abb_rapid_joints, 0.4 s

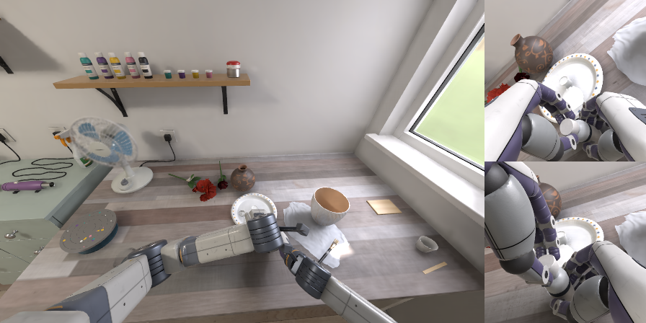R joints 6 39 -49 119 -5 -38 105, 442 -39 44, 20 76 -62, 97 -26 -1, 27, tips 15 25 124, 21 67 126, 4 67 125, -12 60 121, -28 62 109. L joints 39 9 -68 114 5 -109 74, 440 -36 106, 0 0 -100, -100 -9 0, 17, tips 15 -30 124, 24 -61 125, 6 -62 125, -10 -43 56, -22 -42 51. Torso joints 686. Base. Head 4 38. Camera 136 7 661, 79 6 -62, 8 -100 0
T_ROB_R: MoveAbsJ [5.6,38.9,-49.2,119.3,-5.0,-38.5,105.3], vmax, fine, tool0;
T_ROB_R: g_MoveTo 26.7;
T_ROB_R: Set_thumb [15.2,24.9,124.2];
T_ROB_R: Set_index [21.4,66.5,125.6];
T_ROB_R: Set_middle [3.5,66.7,125.1];
T_ROB_R: Set_ring [-12.3,59.7,121.1];
T_ROB_R: Set_little [-27.5,62.2,109.5];
T_ROB_L: MoveAbsJ [39.4,9.5,-68.2,114.1,4.9,-109.2,73.8], vmax, fine, tool0;
T_ROB_L: g_MoveTo 17.0;
T_ROB_L: Set_thumb [14.8,-29.6,124.2];
T_ROB_L: Set_index [23.7,-61.0,125.0];
T_ROB_L: Set_middle [6.2,-62.3,124.6];
T_ROB_L: Set_ring [-10.0,-43.3,55.7];
T_ROB_L: Set_little [-21.9,-41.9,50.9];
Set_torso [686.3];
Set_base [0.0,0.0,0.0];
Set_head [4.3,38.0];

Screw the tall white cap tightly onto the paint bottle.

T_ROB_R: MoveAbsJ [5.6,39.0,-49.2,119.3,-4.9,-38.5,105.3], vmax, fine, tool0;
T_ROB_R: g_MoveTo 11.8;
T_ROB_R: Set_thumb [17.0,48.2,117.1];
T_ROB_R: Set_index [20.5,51.7,120.9];
T_ROB_R: Set_middle [3.8,60.0,122.4];
T_ROB_R: Set_ring [-11.7,58.0,120.2];
T_ROB_R: Set_little [-27.4,62.7,109.5];
T_ROB_L: MoveAbsJ [39.4,9.4,-68.0,113.9,5.0,-109.2,73.6], vmax, fine, tool0;
T_ROB_L: g_MoveTo 2.1;
T_ROB_L: Set_thumb [16.7,-44.8,119.5];
T_ROB_L: Set_index [22.5,-54.2,122.9];
T_ROB_L: Set_middle [5.9,-55.1,121.9];
T_ROB_L: Set_ring [-10.2,-43.6,55.5];
T_ROB_L: Set_little [-21.2,-41.1,51.4];
Set_base [0.0,0.1,0.0];
